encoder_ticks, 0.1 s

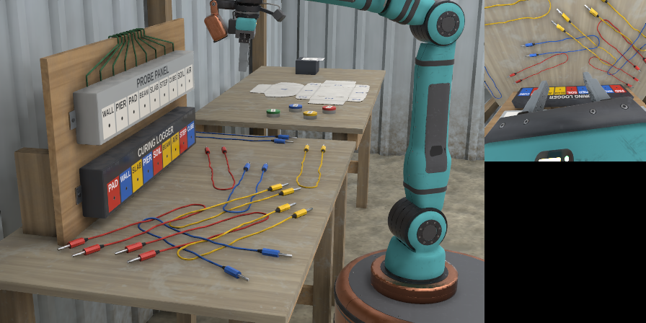R joints -15 -6 87 -1 95 19, 578 133 345, 7 -1 -100, 7 100 0, 67. Camera 594 1914 637, -1 -95 -30, -100 1 -1
1878,1979,3035,2032,3131,2261,67

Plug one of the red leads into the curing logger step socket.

1932,1935,3140,1995,2980,2296,55
